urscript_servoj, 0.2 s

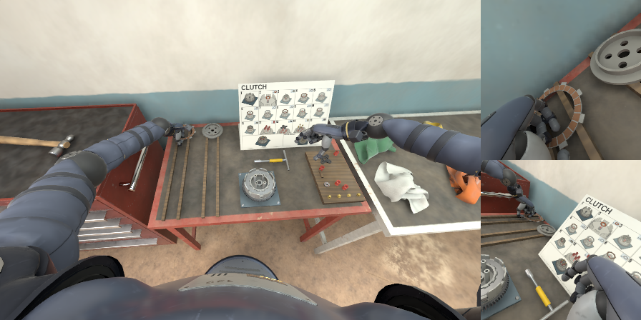R joints 81 58 -102 88 131 -35 -36, 555 -209 968, -14 34 -93, 72 68 14, 54, tips 15 0 124, 15 94 125, 6 44 74, -10 40 66, -21 39 60. L joints 57 35 -76 47 54 -34 32, 696 353 807, 0 0 -100, -99 -10 0, 15, tips 17 -26 106, 17 -68 108, 6 -44 74, -10 -41 65, -22 -40 59. Torso joints 774. Base. Camera 122 6 1475, 58 5 -82, 8 -100 0
servoj([1.4070, 1.0044, -1.7834, 1.5392, 2.2809, -0.6088, -0.6332]) # right
rq_move(111) # right
set_thumb([0.015, 0.000, 0.124]) # right
set_index([0.015, 0.094, 0.125]) # right
set_middle([0.006, 0.044, 0.074]) # right
set_ring([-0.010, 0.040, 0.066]) # right
set_little([-0.021, 0.039, 0.060]) # right
servoj([0.9940, 0.6111, -1.3324, 0.8264, 0.9378, -0.5887, 0.5528]) # left
rq_move(215) # left
set_thumb([0.017, -0.026, 0.106]) # left
set_index([0.017, -0.068, 0.108]) # left
set_middle([0.006, -0.044, 0.074]) # left
set_ring([-0.010, -0.041, 0.065]) # left
set_little([-0.022, -0.040, 0.059]) # left
set_torso([0.774])
set_base([0.000, 0.000, 0.0000])

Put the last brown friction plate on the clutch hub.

rq_move(112) # right
set_middle([0.006, 0.043, 0.074]) # right
servoj([0.9942, 0.6115, -1.3326, 0.8271, 0.9369, -0.5892, 0.5538]) # left
rq_move(228) # left
set_thumb([0.018, -0.031, 0.106]) # left
set_index([0.018, -0.063, 0.108]) # left
set_ring([-0.010, -0.041, 0.066]) # left
set_base([0.000, 0.000, -0.0003])
